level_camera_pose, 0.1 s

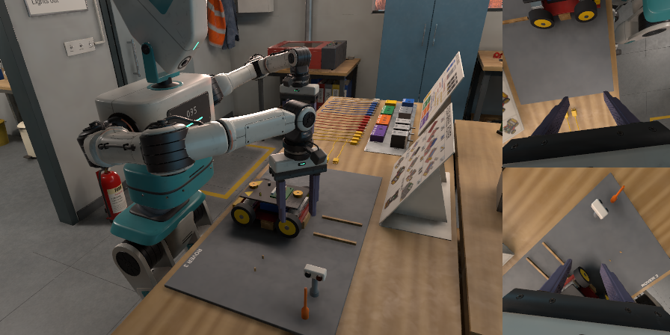R 89 519 744, 0 100 0, -96 0 -26, 70. L 150 482 1224, 0 100 0, -90 0 44, 84. Base. Camera 658, -2 46 89, 100 5 0
R522630436500600500404500474070 L538620556500600500410500544084 B500500500

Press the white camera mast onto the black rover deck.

R524631423500600501400500500070
